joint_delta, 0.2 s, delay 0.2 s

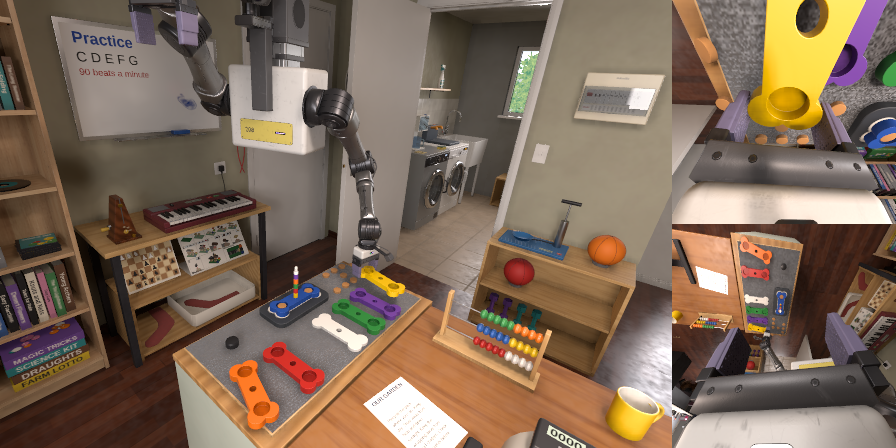R joints 124 -20 -109 20 -51 110 -138, 569 100 818, 0 0 -100, 0 -100 0, 94. L joints -56 0 23 113 22 -62 38, -10 373 88, 0 0 -100, 88 -47 -1, 75. Torso joints 718. Base. Camera 1116 670 763, -86 -33 -39, -38 92 6

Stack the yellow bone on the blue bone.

R500500500501500499500500 L470543439591470456434489 B500500500
